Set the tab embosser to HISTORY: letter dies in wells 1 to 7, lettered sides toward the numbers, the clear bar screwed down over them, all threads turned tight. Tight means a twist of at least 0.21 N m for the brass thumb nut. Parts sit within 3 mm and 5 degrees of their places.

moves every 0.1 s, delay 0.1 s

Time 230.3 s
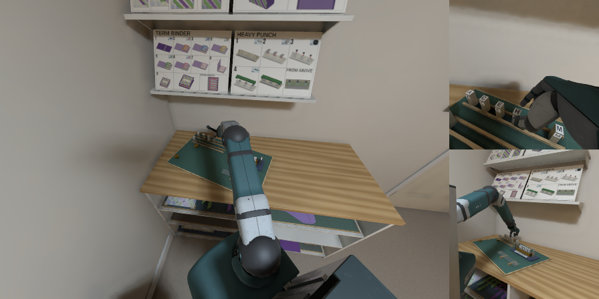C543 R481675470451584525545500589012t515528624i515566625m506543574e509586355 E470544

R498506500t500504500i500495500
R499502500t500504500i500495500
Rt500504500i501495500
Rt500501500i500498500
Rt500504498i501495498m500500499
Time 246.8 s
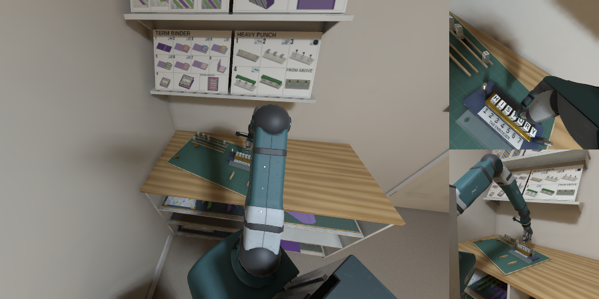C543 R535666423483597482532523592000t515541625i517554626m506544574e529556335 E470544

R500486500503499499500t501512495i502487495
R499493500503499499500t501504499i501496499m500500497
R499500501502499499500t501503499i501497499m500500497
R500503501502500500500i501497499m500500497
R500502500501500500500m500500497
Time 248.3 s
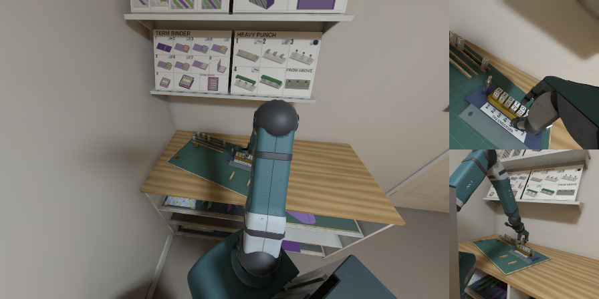C543 R534668412486598516535490593023t515520624i515573626m506544574e528549325 E470543

R499519482512502500500
R499516490507501500500
R499513496504500500500
R500508498t500501500
R500504500500500500500i500499499
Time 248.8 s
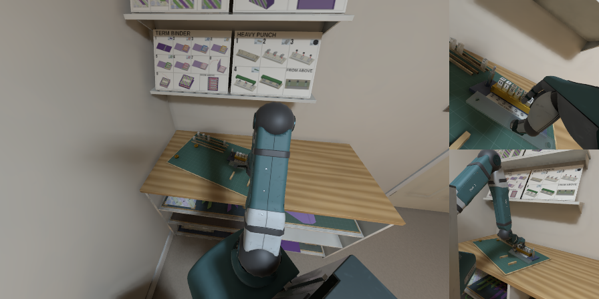C543 R534677404487592536538471588027t515518624i515576626m506544574e530554331 E470543

hold
Ri500499500
hold
R500503500
R500509500
R500513500
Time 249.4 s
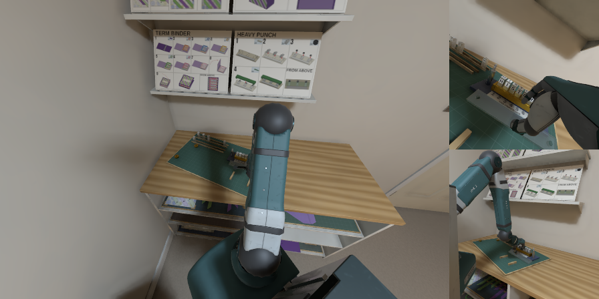C543 R534679404487592536538471588025t515519624i515575626m506544574e530555334 E470543

R499514499t500501501i500497500
R499512499t500504501i500494500
R500510500t500504500
R500506500t500506500i500494500
Rt500506500i500494500
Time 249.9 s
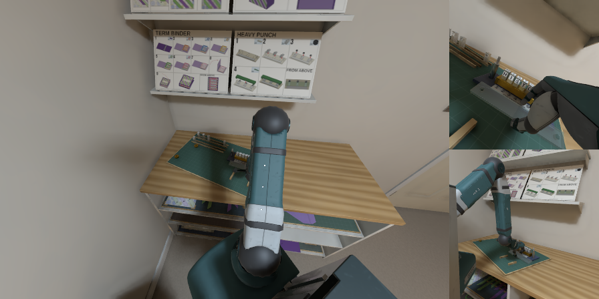C543 R534685404486592536537471588020t515521625i515570626m506544574e530559338 E470543

Ri500499500
R500500500t500505500
Rt500505500
Rt500505500
Rt500503499i500495499
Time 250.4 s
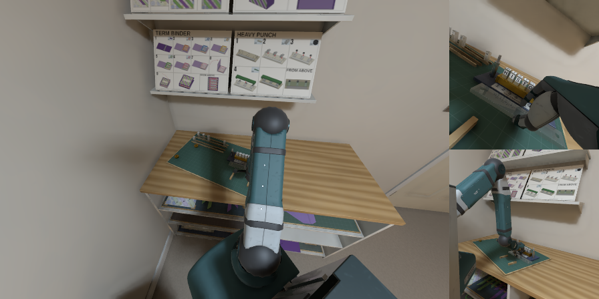C543 R534685404486592536537471588012t515529625i515568626m506544574e530560338 E470543

Rt501506498i501491498m500500498
Rm500500497
Rt500507498i500494499m500500497
Rm500500497
Rm500500497
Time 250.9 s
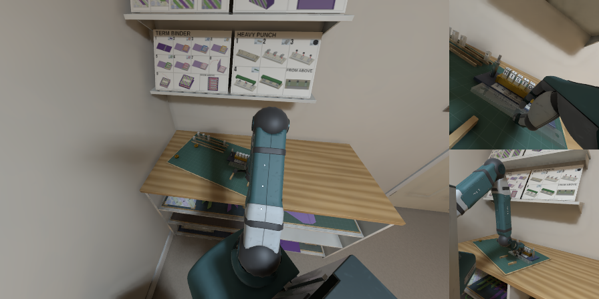C543 R534685404486592536537471588005t516531624i516559624m506544571e530560338 E470543

Ri500499500m500500497
Ri500499500
Rt500506499i500499500
Ri500499500m500500499
Ri500499500
hold
Rt500507498i500498499
Rt500508498i500497499m500500499
Rt500509498i500496499m500501498
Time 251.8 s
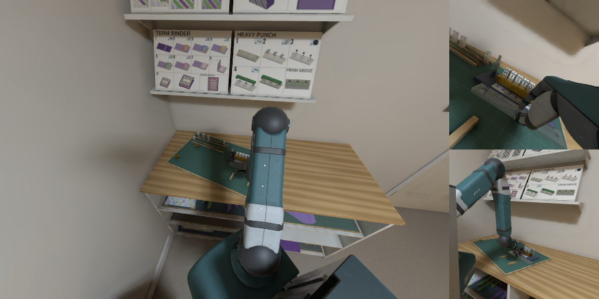C543 R533685404486592536537472588002t516533624i516556624m507544567e530560338 E470543

Rt500509498i500496499m500501498
Ri500497499m500501498
Rt500507498m500500498
R501501502m500500498
hold
hold
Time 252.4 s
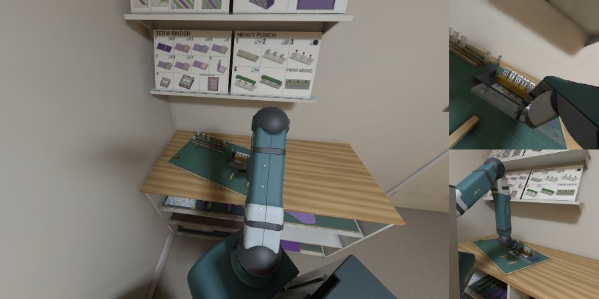C543 R534685404486592536538472588000t516537623i517551622m507545563e530560338 E470543

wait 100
R500501500497500501500
R499501498494500501500
R498501496493500501500
R498501495493500502500t500502500i500501501m500501498
R498500495492500502500t499498501i499504502m500500501
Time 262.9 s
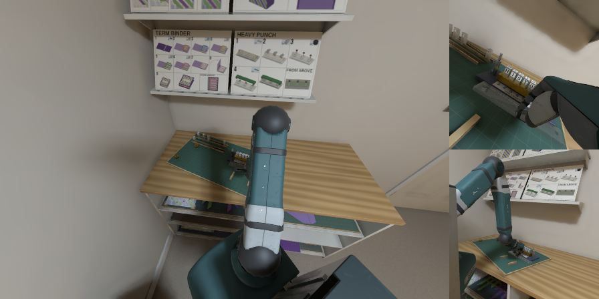C543 R533685402485594529538478590000t516540622i517552623m507545563e530558336 E470543

R498500495492500502500t499500502i499503503m500499511
R497500495492500502500i499501502
R497501494492500502500t500502501i500498501
R498502494493500501500t500503500i501494499
R498502495494500501500t500502499i501495498
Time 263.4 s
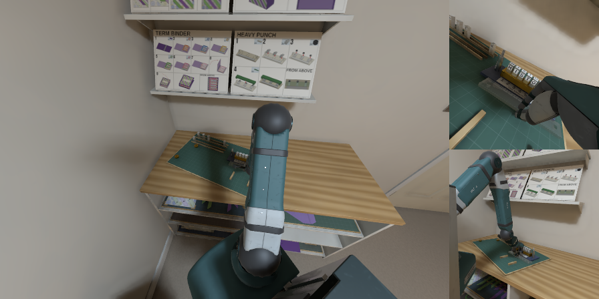C543 R531685399482597515539493592000t515540625i516557627m507544574e529554332 E470543

R499500497496500501500t500496500i500501499
R500495501t500485500i499514500
R501493502t500481500i499519500
R501494502t500482500i499518500
hold
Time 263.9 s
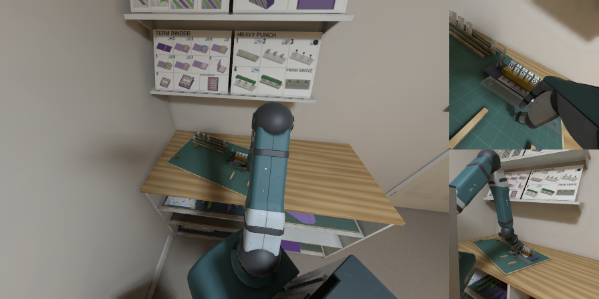C543 R531683399481598511539497592014t515527624i516567625m507544574e529552330 E470544

hold
hold
hold
hold
hold
R508498499500500499500
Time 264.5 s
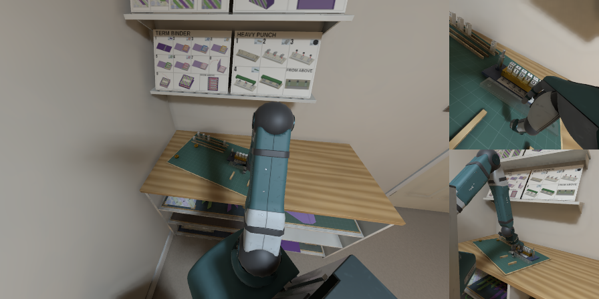C543 R531683399481598511539497592026t515519624i515575625m507544574e529552330 E470543

R517497498499500497500
R526498496498500496500
R532499495497500495500
R536500494497500494500
R537500494497500494500
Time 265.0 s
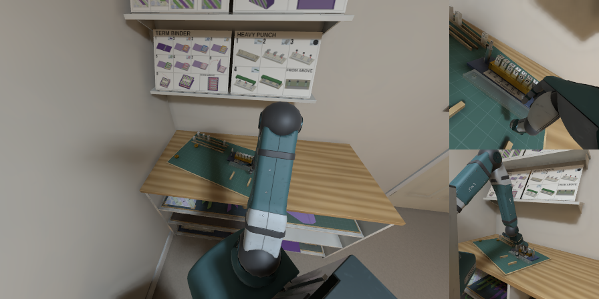C543 R545682397489599508539497592026t515519624i515575625m507544574e534552328 E470543

R534500495497500495500
R529499496498500495500
R522500496498500497500
R515500497499500498500
hold
